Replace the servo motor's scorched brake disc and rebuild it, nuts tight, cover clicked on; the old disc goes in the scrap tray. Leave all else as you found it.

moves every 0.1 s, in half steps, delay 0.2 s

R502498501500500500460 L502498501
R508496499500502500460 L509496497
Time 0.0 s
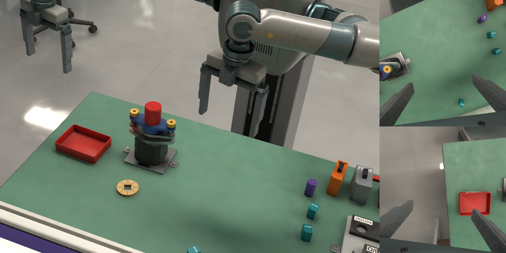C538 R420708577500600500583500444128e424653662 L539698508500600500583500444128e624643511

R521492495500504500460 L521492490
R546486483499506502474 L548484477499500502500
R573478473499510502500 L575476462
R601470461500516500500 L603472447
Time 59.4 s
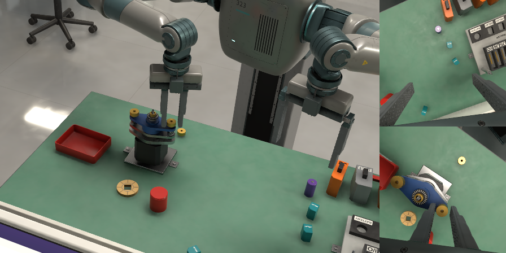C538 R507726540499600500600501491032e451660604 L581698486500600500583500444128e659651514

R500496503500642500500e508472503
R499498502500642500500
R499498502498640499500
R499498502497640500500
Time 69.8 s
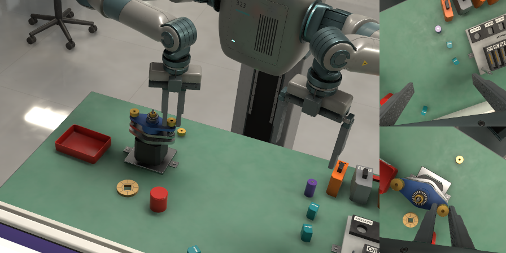C538 R507725540500600500599500514025e451661604 L581698485500600500583500444128e659651514

R500496503
hold
hold
R500486503
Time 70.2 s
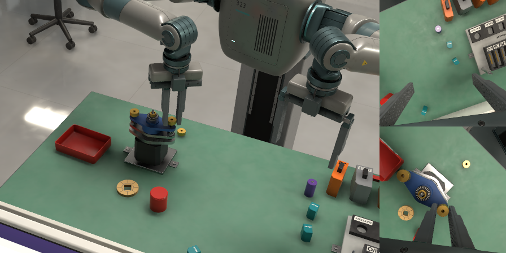C538 R507725540500600500598500522025e451661603 L581698485500600500583500444128e659651514

R502472504498504499500
R510448510498520499500
R522434518500542500500e515448503
R541432529500572500500e525430503
R557444537500598500500e532422503
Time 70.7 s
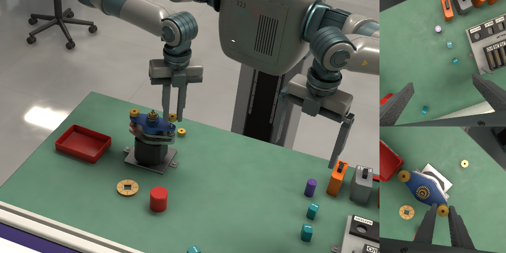C538 R508719541500600500599500515025e451657604 L581698485500600500583500444128e659651514

R568470542500612500500
R568498542501616498500
R565528540501618498500
R555554536501620498500e526482487
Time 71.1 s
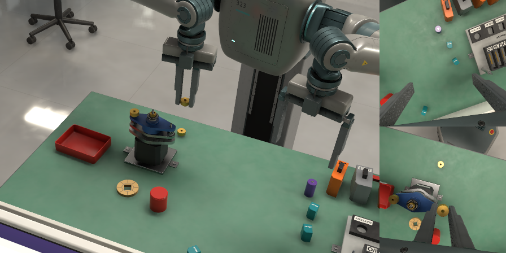C538 R518711546499600500591501459025e457644604 L581698486500600500583500444128e659651514

R550572533498622499500
R542586527498624499500
R533594523498626499500
R525598517498626499500e523512474
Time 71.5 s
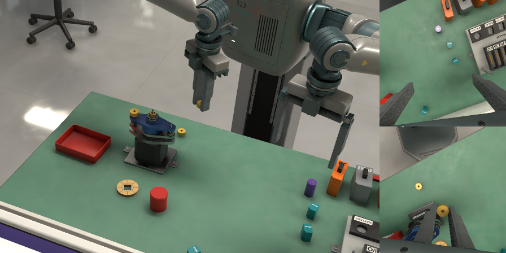C538 R528721552499600500541500409025e462642602 L581698485500600500583500444128e659651514

R517600514498626499500e523514474
R512604511498624499500e525520471
R509606509498620499500e521530470
R505598506500598500500e519536469
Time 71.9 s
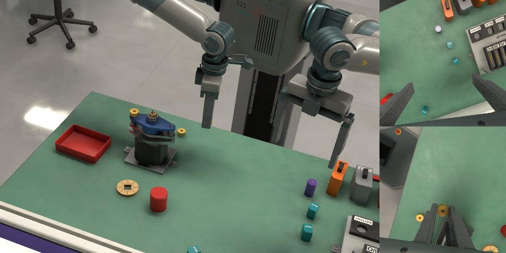C538 R532739554499600500466500406025e466644597 L581698485500600500583500444128e659651514

R502584504500568500500e514538473
R500562503500536500500e509534480
R499542504498516499500
R498522503
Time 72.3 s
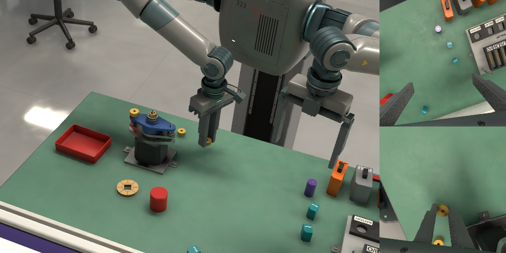C538 R533756555500600501422500437025e469650592 L581698485500600500583500444128e659651514

R499508504498502499517
hold
hold
hold
